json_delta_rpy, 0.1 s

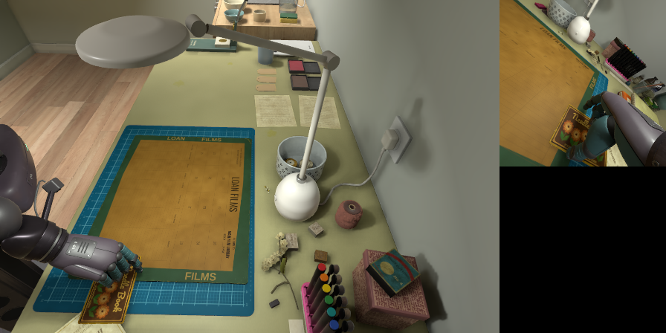R 244 -323 781, 0 0 -100, 83 -56 0, 55, tips 15 -1 125, 15 94 126, 6 44 74, -10 40 66, -21 39 60. Camera 334 -672 1350, 40 56 -73, 82 -57 2

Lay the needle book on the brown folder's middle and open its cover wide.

{"arm": {"position": {"x": -0.4, "y": 0.1, "z": -2.3}}}
